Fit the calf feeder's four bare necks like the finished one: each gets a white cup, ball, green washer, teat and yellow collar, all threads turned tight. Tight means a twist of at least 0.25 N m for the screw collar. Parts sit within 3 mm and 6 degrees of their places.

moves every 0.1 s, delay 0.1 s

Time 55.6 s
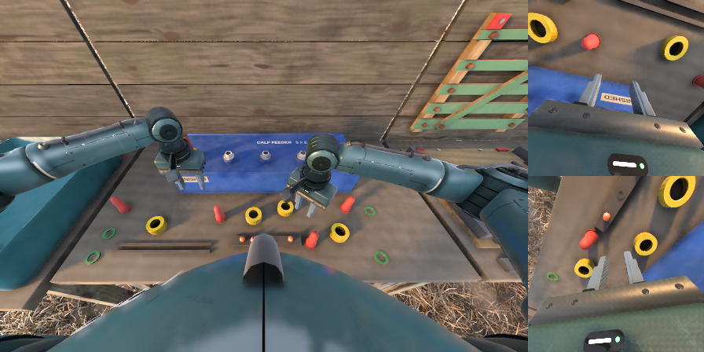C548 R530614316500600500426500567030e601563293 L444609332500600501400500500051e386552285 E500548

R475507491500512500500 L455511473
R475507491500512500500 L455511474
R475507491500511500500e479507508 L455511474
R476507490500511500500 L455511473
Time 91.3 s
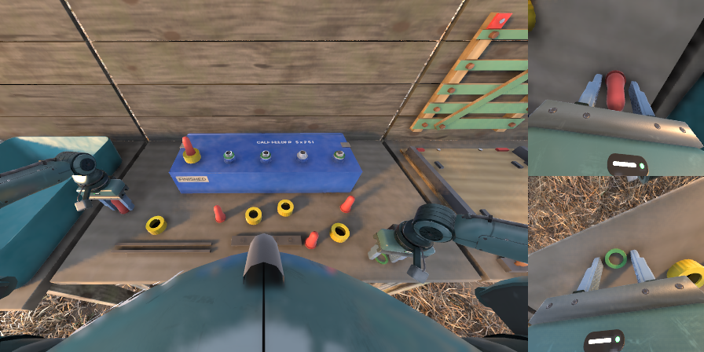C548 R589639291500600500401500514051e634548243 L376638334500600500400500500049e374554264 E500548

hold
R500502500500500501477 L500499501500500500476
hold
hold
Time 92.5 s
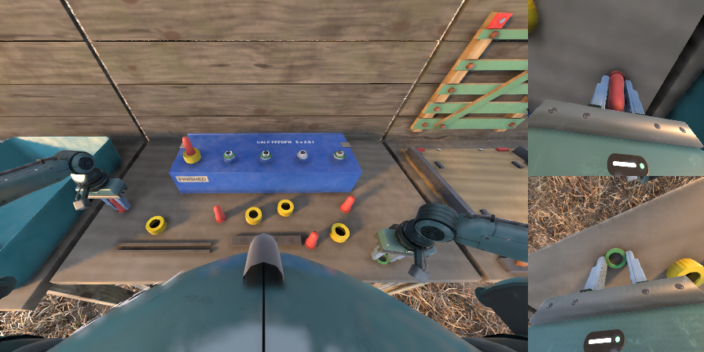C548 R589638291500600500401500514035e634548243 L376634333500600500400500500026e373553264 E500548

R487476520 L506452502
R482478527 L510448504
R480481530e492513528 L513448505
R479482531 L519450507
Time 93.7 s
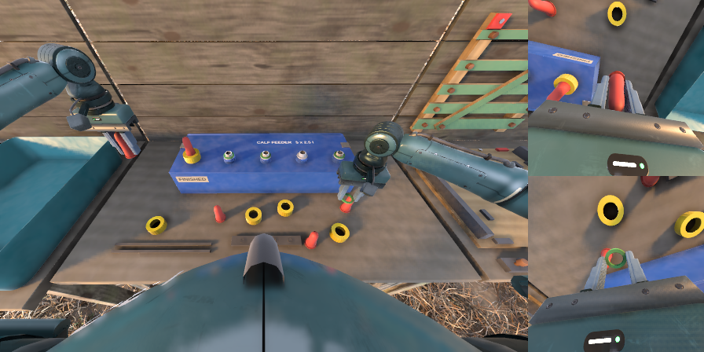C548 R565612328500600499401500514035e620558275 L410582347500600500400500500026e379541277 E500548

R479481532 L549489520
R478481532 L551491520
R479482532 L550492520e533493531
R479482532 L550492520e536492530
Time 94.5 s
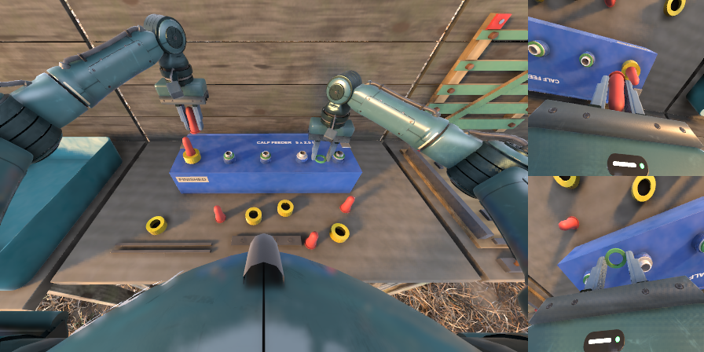C548 R547596355500600499401500514035e597554299 L453575364500600500400500500026e408537303 E500548

R479485531 L542522517
R481497528 L530537512
R485509523 L519544508
R491515514 L508539504e506515501
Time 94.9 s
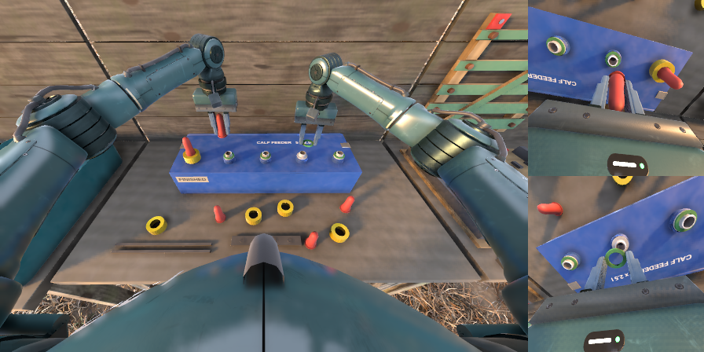C548 R538593368500600499401500514035e581549307 L469586370500600500400500500026e425540310 E500548

R497514505e495504501 L503528501
R500509500e502501499 L500514500
hold
hold
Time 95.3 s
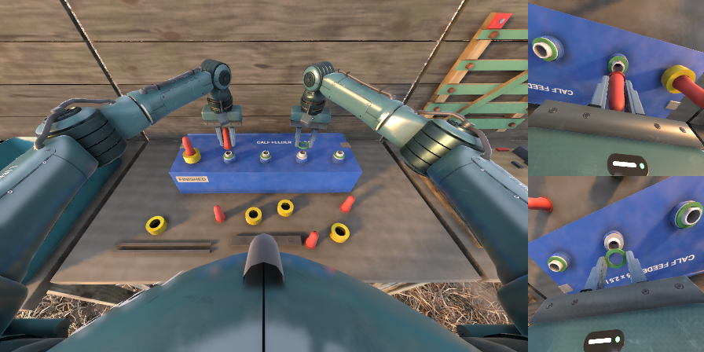C548 R537598370500600500401500514035e577549308 L471596371500600500400500500026e427544310 E500548

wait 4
R500501500 L500500499
R500502498 L500501497
R500503496 L500503495
R500502496 L500503495
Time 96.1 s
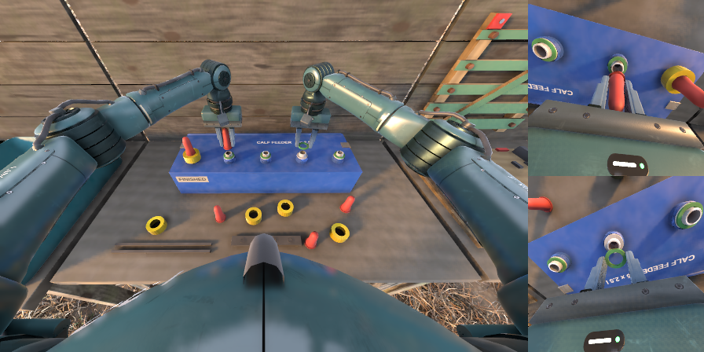C548 R537598370500600500401500514035e577550308 L471596370500600500400500500026e426545310 E500548

R499502496 L501503495
R499503496 L500503495
R500503496 L500503495
R500503497 L500503495
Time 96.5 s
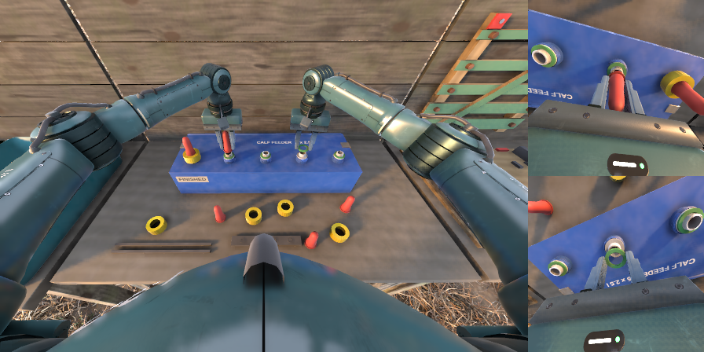C548 R537599368500600500401500514035e579551307 L471598368500600500400500500026e424546309 E500548

R500502497 L501503496
R499502496 L501504497
R500503497 L500504498
R500504498 L500504499
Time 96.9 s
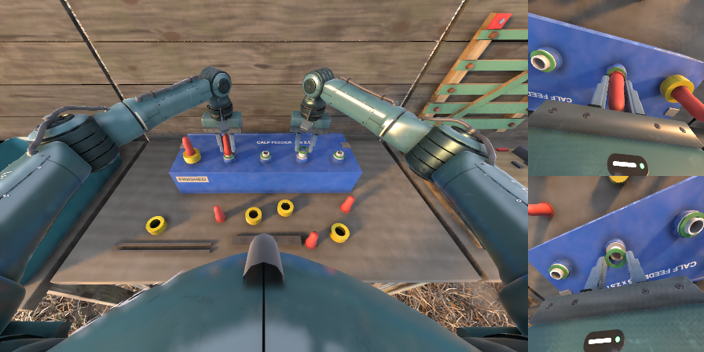C548 R537600367500600500401500514035e580552307 L471599366500600500400500500026e423547308 E500548

R500505499 L500503500
R500505500 L500502500
R500505500 L500503500
R499505500
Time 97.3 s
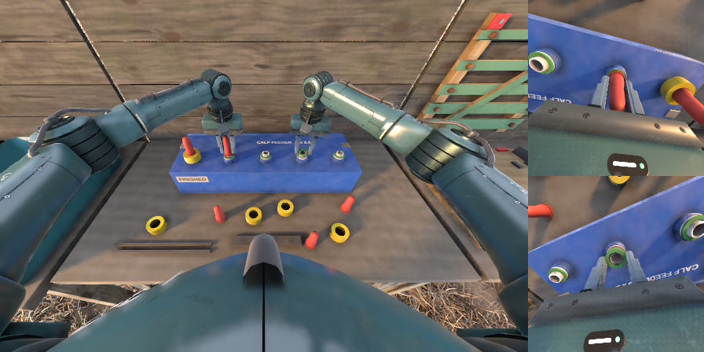C548 R537602366500600500401500514035e580553307 L471600366500600500400500500026e423547308 E500548

R499505500 L500504500
R500504501 L500505500
R500504501 L500506500
R500504501 L500508500
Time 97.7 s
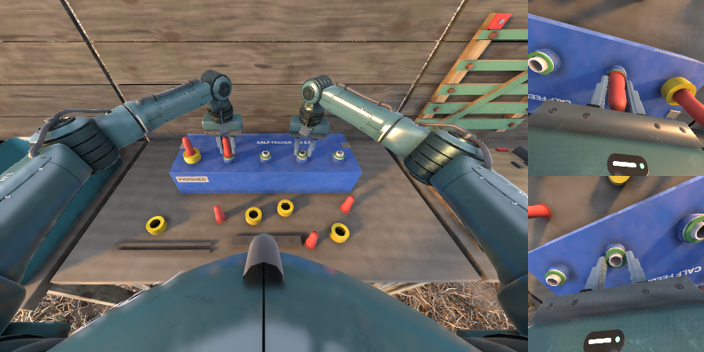C548 R537604366500600500401500514035e580554306 L471601366500600500400500500028e423548308 E500548

R500504500 L500505500
L500504499
hold
hold
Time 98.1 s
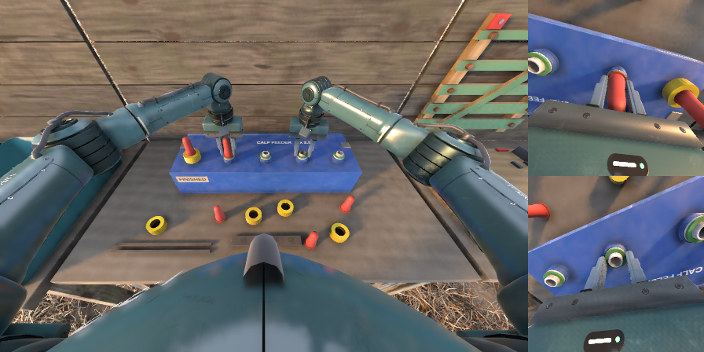C548 R536605367500600500401500514035e580554306 L471602366500600500400500500029e423549308 E500548

R500502500 L500502499
R500501500500500500511 L500500499499500501518
hold
L500500500500500500500
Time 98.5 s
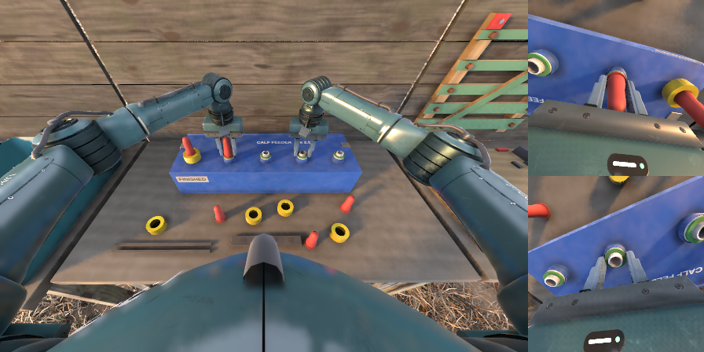C548 R536605366500600500401500514042e580554306 L471602366500600500400500500037e423548308 E500548

R500499500
hold
hold
hold
R500489498 L500496500
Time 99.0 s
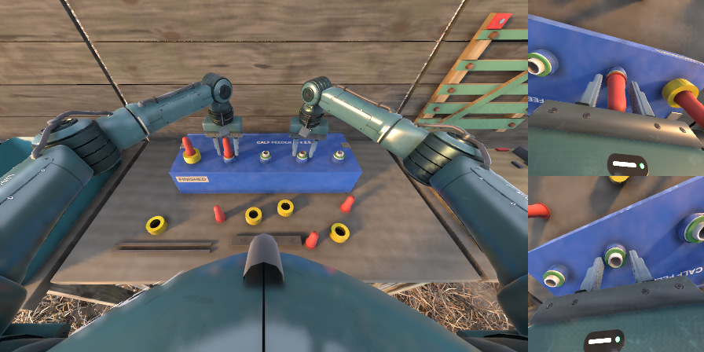C548 R536605366500600500401500514046e580554306 L471602366500600500400500500048e423548308 E500548

R501479496500501500503 L500493499
R501479491500503500500 L499493495
R501487485500505500500 L498495490
R500495483499510500500 L497498484
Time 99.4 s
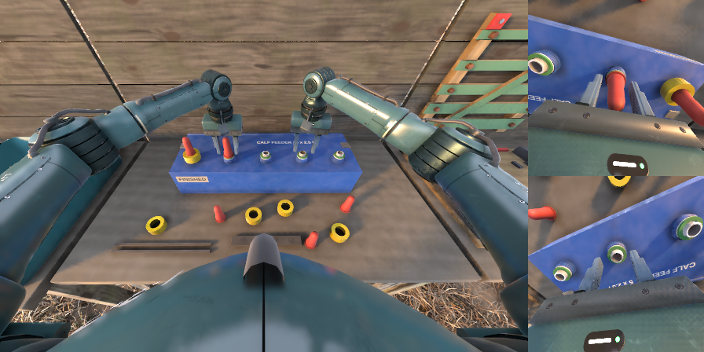C548 R537598365500600500401500516049e582552306 L471600365500600500400500500048e422548308 E500548

R501502482499515500500 L497501479
R501506479500518500500 L496503477
R501508475500518500500e517508491 L496503477
R501509472499518501500 L496502477
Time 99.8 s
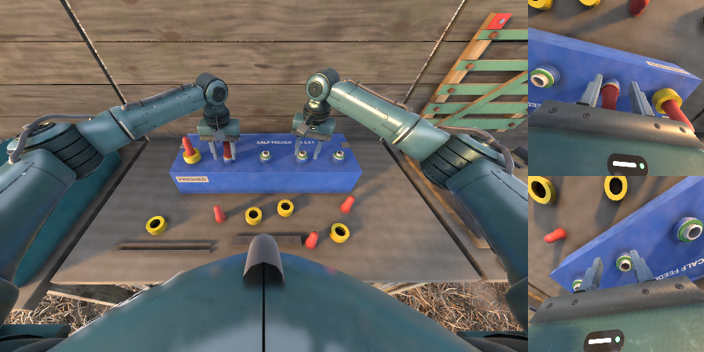C548 R537598356500600500406500535049e588554303 L469600357500600500400500500048e415549305 E500548

R501509472499518501500 L496502476
R501509472499518500500 L496503476e484500492
R501509472500518500500 L496503477
R501509472500518500500 L496502477
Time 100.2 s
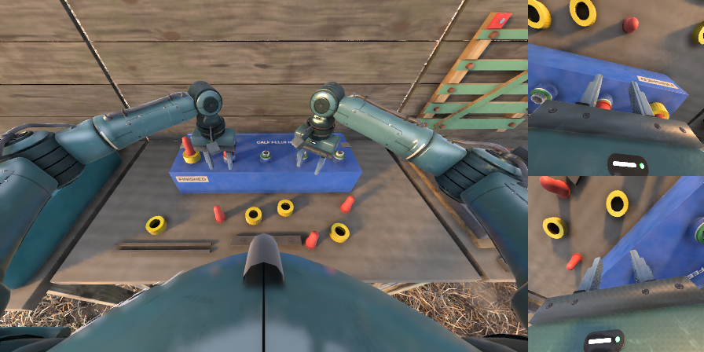C548 R537601344500600500419500559049e595558299 L468601346500600500400500500048e407550302 E500548

R501510472499518500500 L496502476
R501509472499518500500 L495503477
R501509472499518500500 L495505477
R501509472500518500500 L496508478
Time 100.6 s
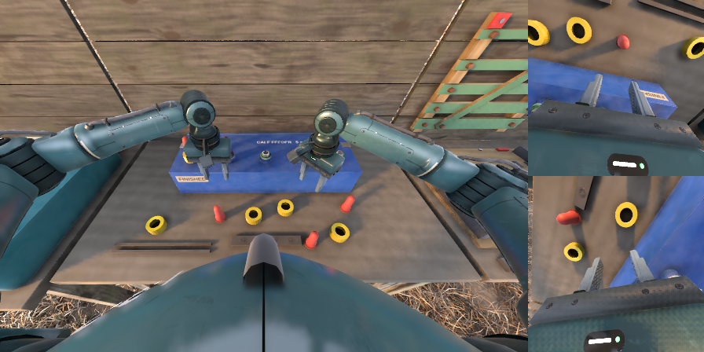C548 R537605332500600500438500578049e600563294 L466601336500600500400500500048e401551298 E500548

R501509473500518500500 L497511480
R501509472499518500500e510506489 L497515482
R501509472499518500500 L498518485
R501509472499518500500 L498519490
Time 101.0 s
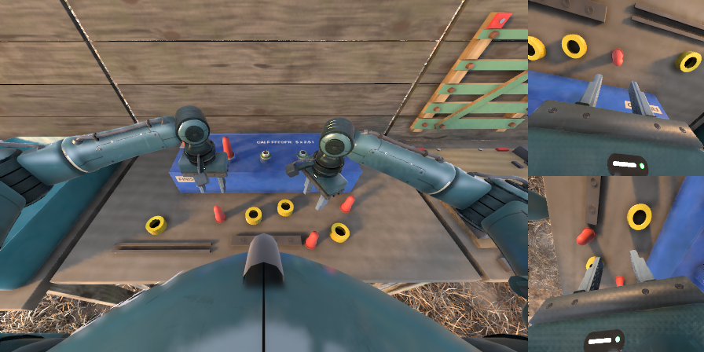C548 R538609320500600500461500592049e604567289 L464606327500600500400500500048e397554294 E500548

R501509473500518500500 L499520494
R501509474500518500500 L500518497
R501509476500517500500 L500514499
R501512482499512500500 L500510500
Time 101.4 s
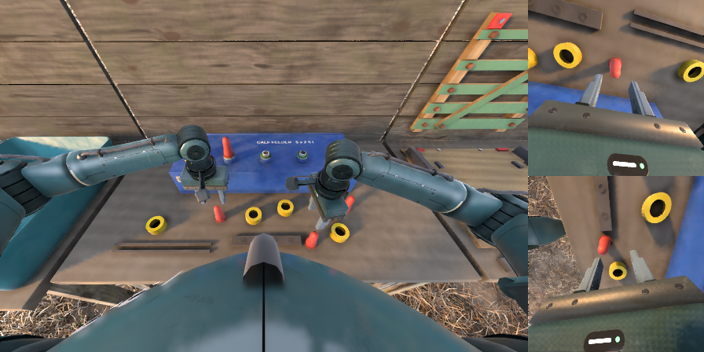C548 R538613308500600500488500599049e608571284 L464614324500600500400500500048e396558292 E500548

R500514488499507500500 L500507500
R500509494
R500503498
hold
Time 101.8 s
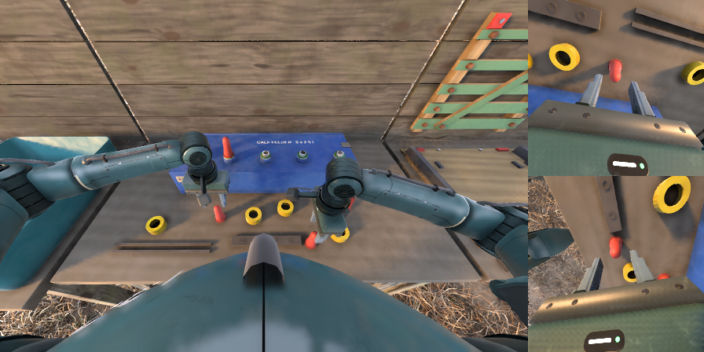C548 R538617302500600500500500600049e609574280 L463618324500600500400500500048e396559292 E500548

hold
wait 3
R501508500 L500508500
R502517499 L501517500
R502528499 L501528500
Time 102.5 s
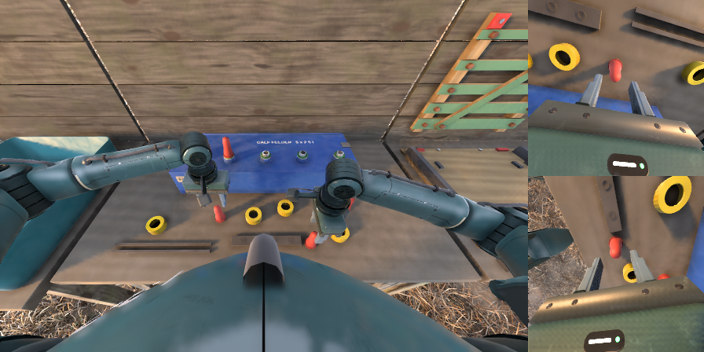C548 R538619302500600500500500600049e609574280 L463619324500600500400500500048e396559292 E500548

R500534500 L500534501e503511498
R500534500 L499534500
R500529501e499506495 L500528500
R500520500 L500520500
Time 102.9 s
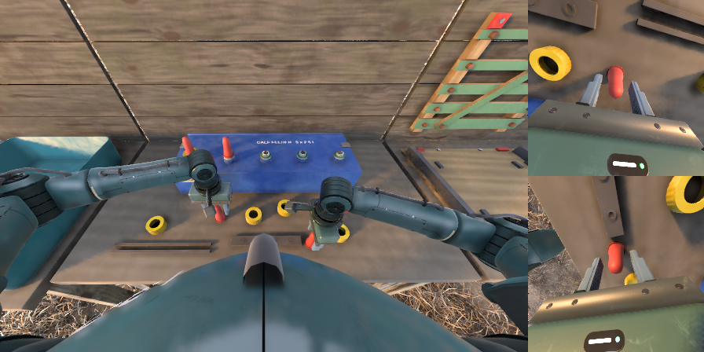C548 R539632302500600499500501600049e609578276 L464632324500600500400500500048e397564291 E500548

R499513500 L500512500
L500506500
R500501500
L500500500
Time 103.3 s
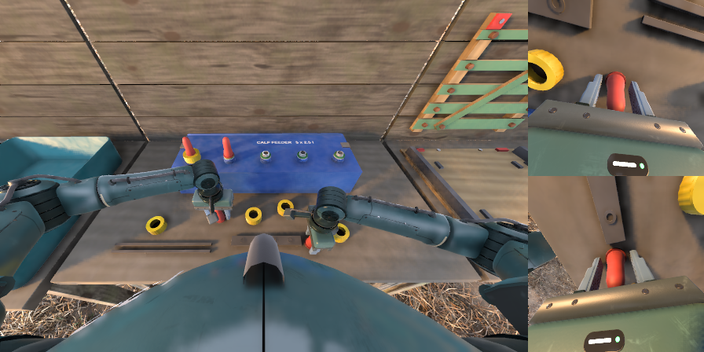C548 R539639302500600500499500600049e608580275 L464638324500600500400500500048e399567290 E500548

R500500500500501500476 L500500500500500500478
hold
hold
hold
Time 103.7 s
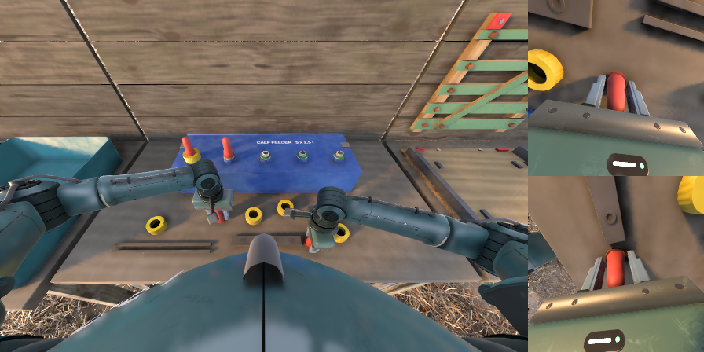C548 R539639302500600500500500600037e608580275 L464638324500600500400500500033e399567290 E500548

hold
hold
hold
hold
R501488501 L500488500
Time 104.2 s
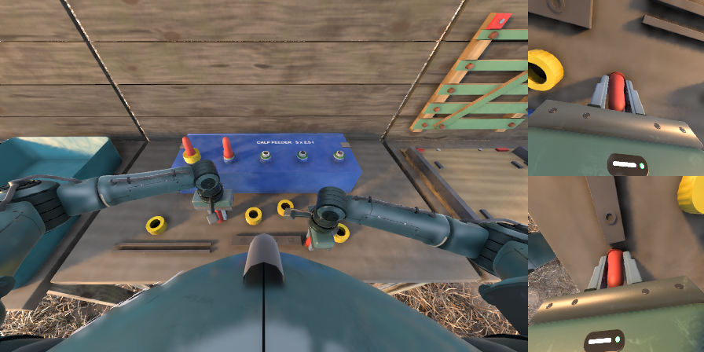C548 R539639302500600500500500600027e608580275 L464638324500600500400500500027e399567290 E500548

R502473502 L501476501
R504460508 L503463503
R508454515 L506455506
R514456526 L510452513
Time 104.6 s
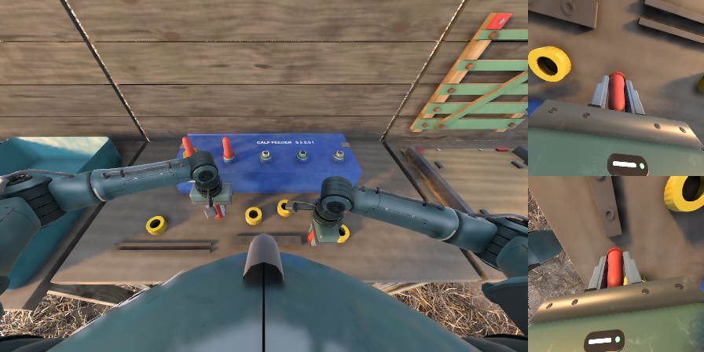C548 R540628304500600500500500600026e609577277 L464629325500600500400500500027e398564291 E500548

R519462534500499500500 L516453518e514479518
R522471541e505478509 L520459524e522480521
R523476545 L524464529e527483521
R524478547 L528471533e535486522
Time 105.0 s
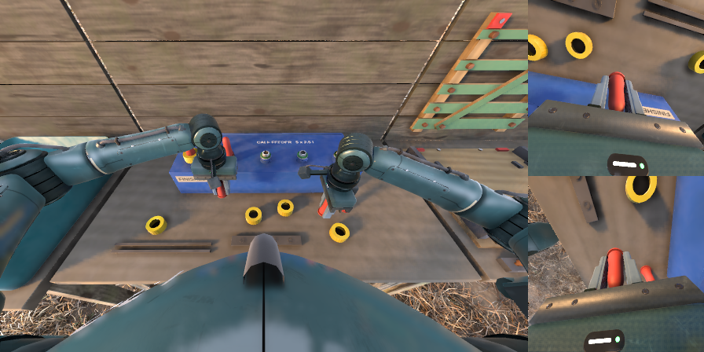C548 R547612317500600500500500600026e612567281 L470609332500600500400500500027e403555299 E500548

R525479546 L531477536e540487521
R525479546 L532482537e543486519
R524479546 L532484538e546488516
R524479547 L532486539e550488513
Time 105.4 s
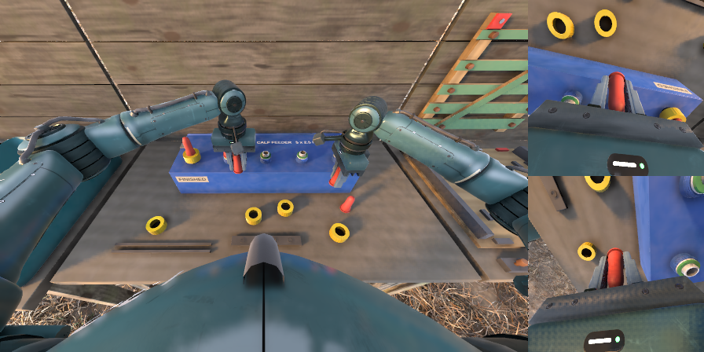C548 R558602337499600499500501600026e610561286 L483599347500600499400500500027e420549307 E500548

R524480546 L532487539e553486509
R522483542 L529489536
R520486537 L526492532
R516493530 L520499525
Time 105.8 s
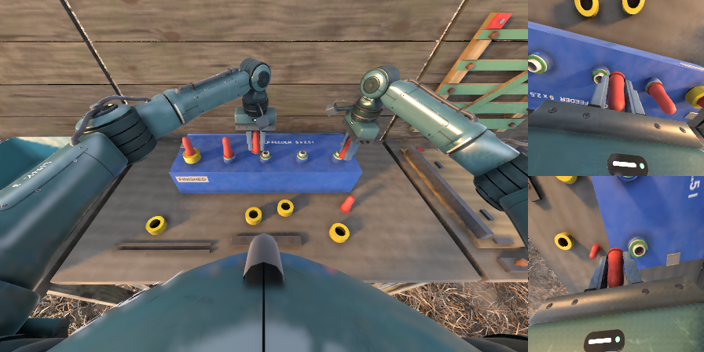C548 R568594356499600499500501600026e604554293 L497593363500600499400500500027e443543312 E500548

R510507520 L512510515
R505515510 L504515508
L500510503
R500502501 L500503501
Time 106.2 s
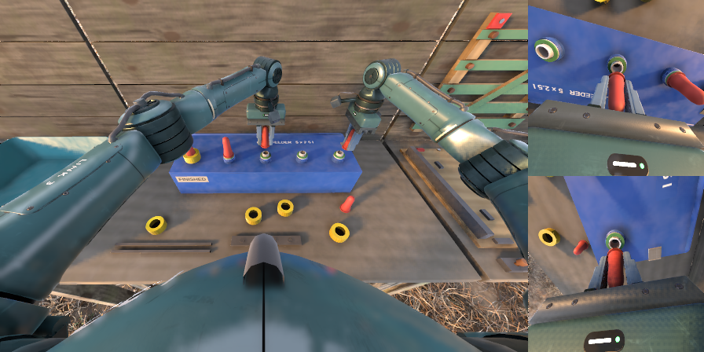C548 R573595365499600499500501600026e599553297 L503596370500600499400500500027e459542310 E500548

R500500500501500500500 L499500500501500500500
hold
hold
hold
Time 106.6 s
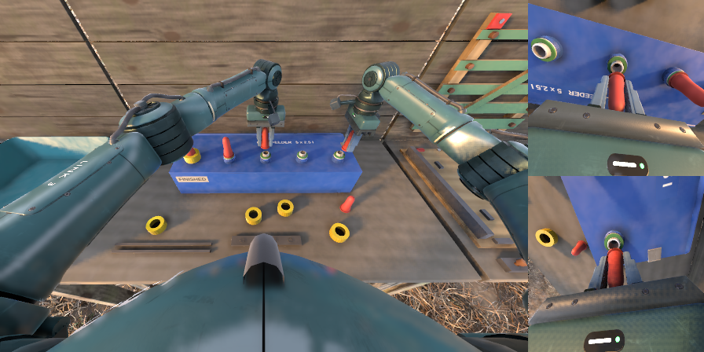C548 R574596366500600500500500600026e600553297 L503596370500600500400500500027e458542310 E500548

hold
R499500500 L501501499
R497501500 L501502498
R496503500 L500502496
R495503500 L500502495
R495503500 L500503495
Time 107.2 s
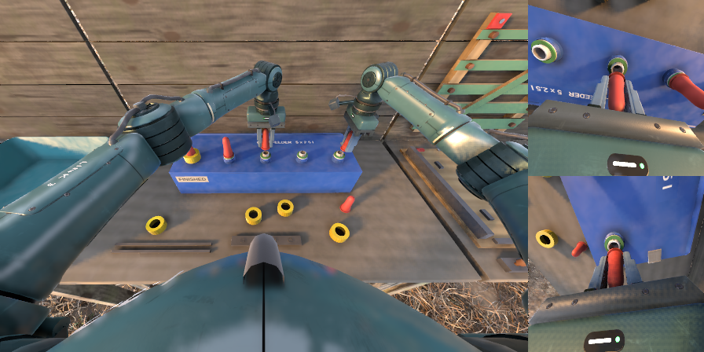C548 R573597366500600500500500600026e599554297 L503597369500600500400500500027e457543310 E500548

R496503499 L501503495
R496503499 L501503495
R495503500 L500503495
R495503500 L500504496
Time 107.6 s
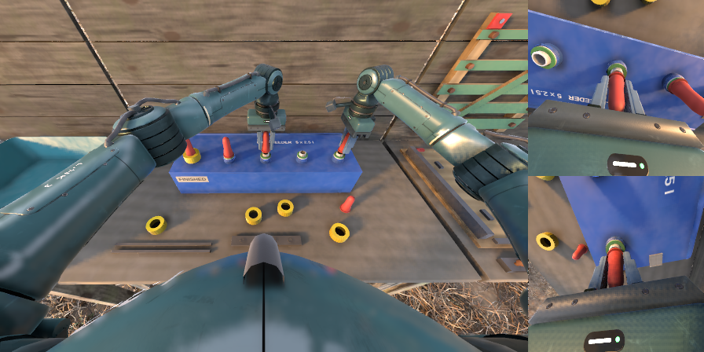C548 R571598366500600500500500600026e599554298 L503598367500600500400500500027e454545311 E500548

R497504500 L500504497
R498504500 L500504498
R499504500 L500504499
R500503500 L500503500
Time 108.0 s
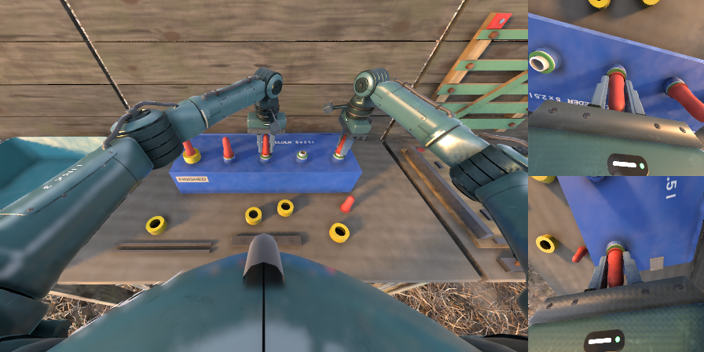C548 R569600366500600500500500600026e598555298 L503600366500600500400500500027e452546311 E500548

R500502500 L500502500
R500502500 L500502500
hold
R500503500 L500504500
R500505500 L500505500
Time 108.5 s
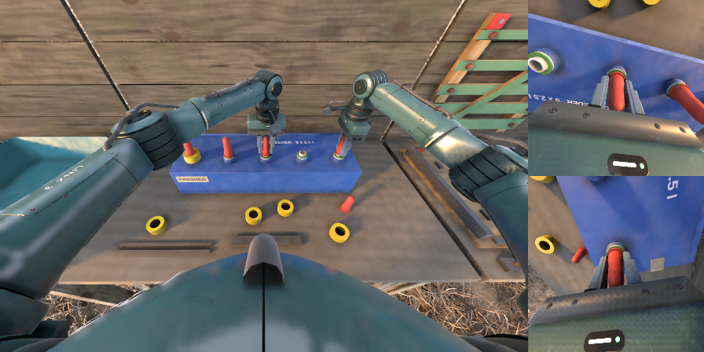C548 R569600366500600500500500600026e598556298 L503600366500600500400500500027e452546311 E500548

R500507500 L500507501
R500508500 L500508501
R500509500 L500507501
R500500500 L500498501
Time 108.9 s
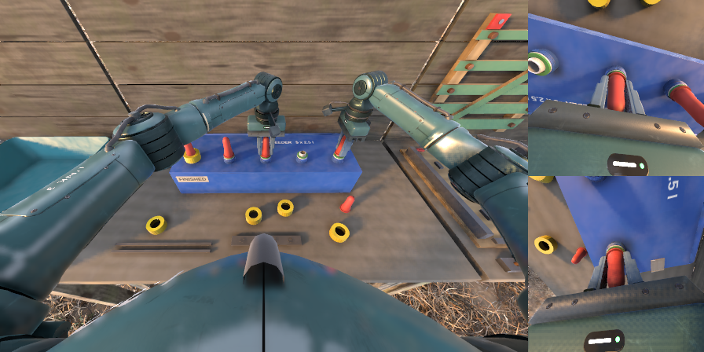C548 R569601366500600500500500600028e598556298 L503602366500600500400500500028e453547311 E500548

hold
R500496501
hold
hold
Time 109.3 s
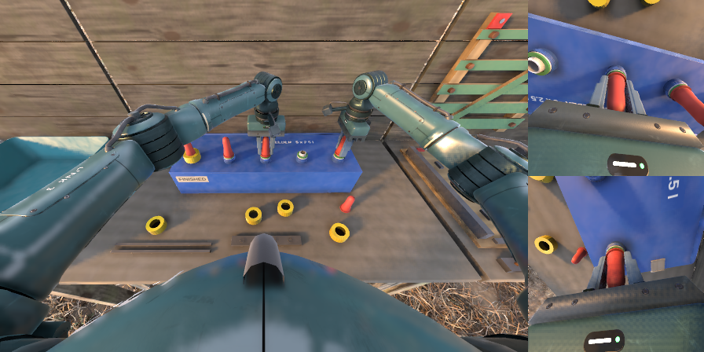C548 R569601366500600500500500600029e598556298 L503602366500600500400500500029e453547311 E500548

hold
R500501500
R500503500
R500504500 L501500500
R500505500
R500504500
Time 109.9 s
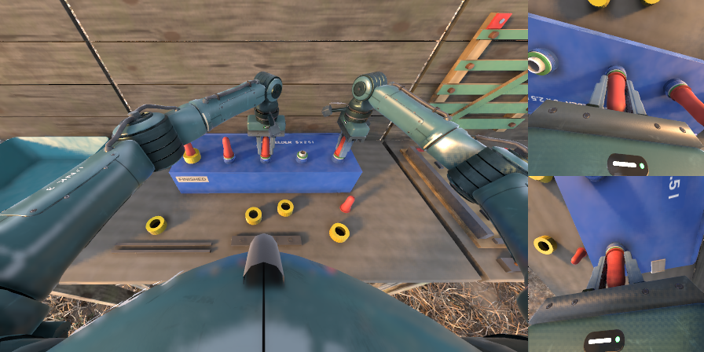C548 R569602366500600500500500600030e598556298 L503602366500600500400500500030e453547311 E500548

hold
hold
R500500500 L500499500
R500499500500500500518 L500499500500500500518
hold
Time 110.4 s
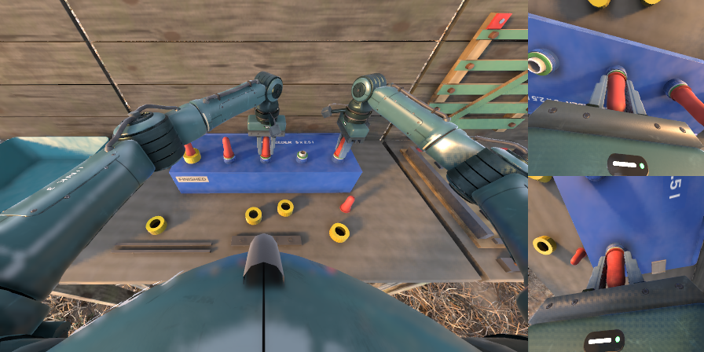C548 R569602366500600500500500600030e598557298 L504602366500600500400500500030e453547311 E500548

hold
hold
hold
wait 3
R500489499 L500497500
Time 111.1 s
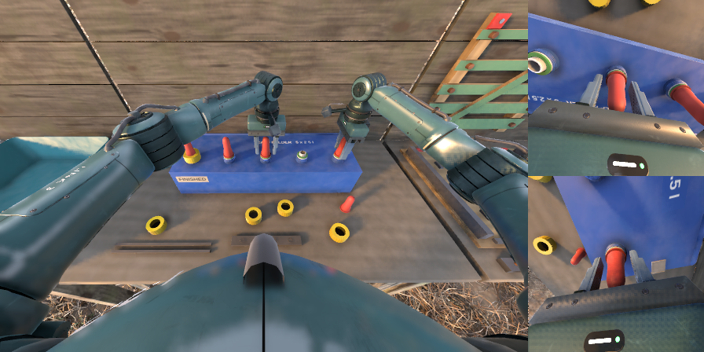C548 R569602366500600500500500600048e598557298 L503601366500600500400500500048e453547311 E500548

R500476499 L500494499
R500463499 L500491499
R500455498 L499490498500500500524
R502455492e508474499 L498491495
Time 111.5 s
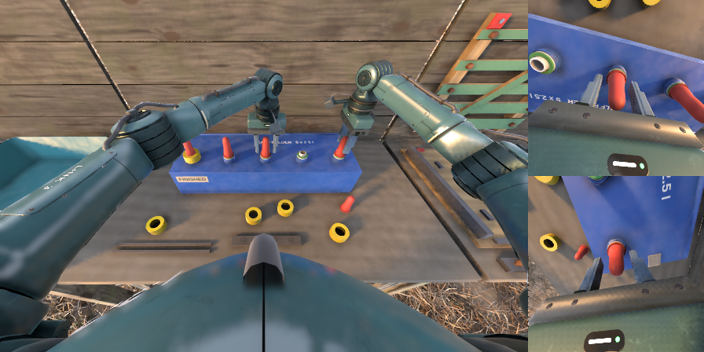C548 R569593365500600500500500600048e598553298 L504599366500600500400500500048e452546311 E500548

R504462485e515471495 L498493492500499500500
R504477486500495500500e514481493 L498497490500497500500
R502491491500489500500e509492494 L497501488500496500500
R501498493500485500500e506495497 L496505485500496500500
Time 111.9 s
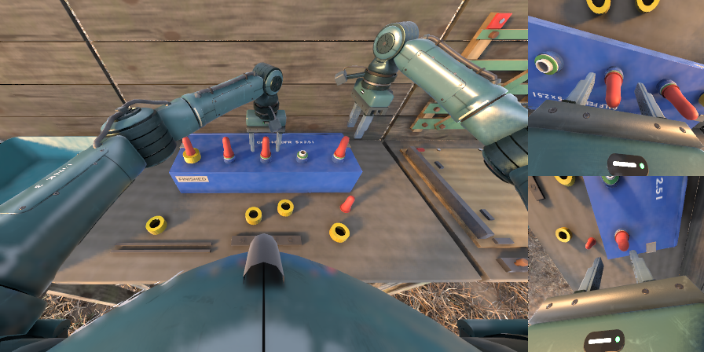C548 R570577361500600500497500600048e602543297 L503596363500600500400500498072e448545311 E500548

R502499493500483500500e507493496 L495506483499495500500
R502500492500482500500e509493493 L496506481499495500500
R503500492500482500500 L496506481500496500500
R502501491500482500500 L495507481500496500500
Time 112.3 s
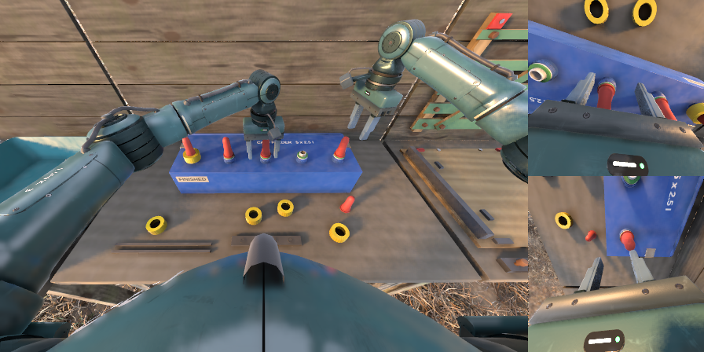C548 R571577358500600500473500596048e606541294 L501598356500600500400500491072e441549311 E500548

R502502490500483500500 L495506481500495500500
R502502490500483500500 L495506481500495500500
R503503489500483500500 L495506481500495500500
R503504489500482500500 L495506481499496500500
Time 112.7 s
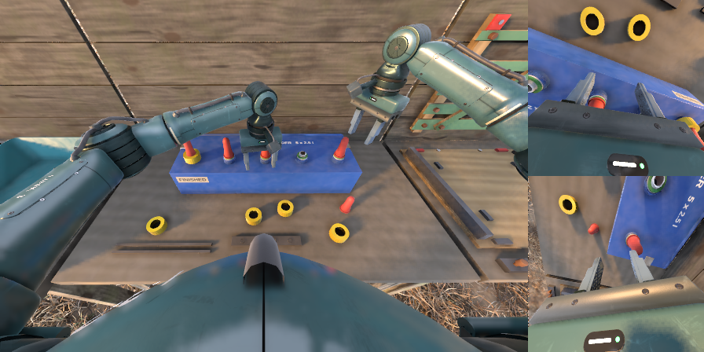C548 R572577354500600500448499586048e609541292 L499601347500600501401500484072e434552310 E500548

R503505488500482500500 L496506481499496500500
R503505488500483500500 L496507481500495500500
R502506488500483500500 L495507482500494500500
R502507488500483500500 L496509483500494500500
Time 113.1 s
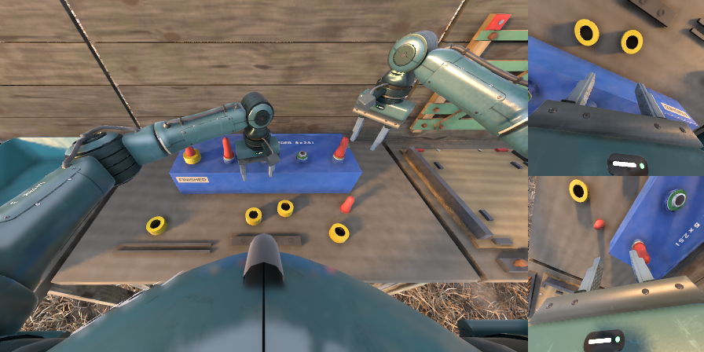C548 R573579349500600500427499569048e613543288 L497604339500600500403500478072e428556308 E500548

R503507489500482500500 L496510484500494500500
R503507490500482500500e508499492 L497511484500494500500e491505497
R502508490500483500500 L496512486500494500500
R502507490500483500500 L496514488
